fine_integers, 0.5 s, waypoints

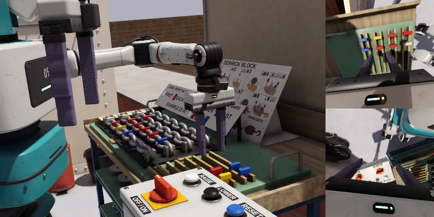R 290 -235 329, 0 0 -100, 0 100 0, 128. L 516 149 101, 0 1 -100, -88 -47 0, 48. Base. Camera 470 -797 454, -8 97 -24, 99 7 -8
28957,-23537,32883,8,31410,-15,12800,51572,14947,10106,-26898,16178,93,4770,0,0,0

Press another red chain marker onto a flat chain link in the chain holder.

28894,-23451,32887,8,31417,4,12800,52170,13483,8106,-26942,16151,-74,4770,-1,3,-3
